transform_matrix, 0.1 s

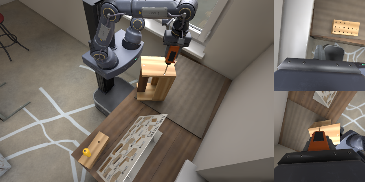R 489 -118 464, 3 0 -100, -83 -56 -2, 42. L 253 384 214, 34 2 -94, 8 -100 0, 0. Base. Camera 647 -676 970, -26 47 -84, 79 61 9
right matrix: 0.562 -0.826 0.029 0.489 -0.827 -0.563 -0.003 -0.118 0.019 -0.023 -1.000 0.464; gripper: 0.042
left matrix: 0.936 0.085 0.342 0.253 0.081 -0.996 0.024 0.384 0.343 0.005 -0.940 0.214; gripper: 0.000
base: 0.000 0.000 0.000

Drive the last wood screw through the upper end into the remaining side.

right matrix: 0.550 -0.835 0.003 0.490 -0.835 -0.550 0.003 -0.117 -0.001 -0.004 -1.000 0.448; gripper: 0.032
left matrix: 0.937 0.085 0.340 0.254 0.081 -0.996 0.024 0.384 0.341 0.005 -0.940 0.214
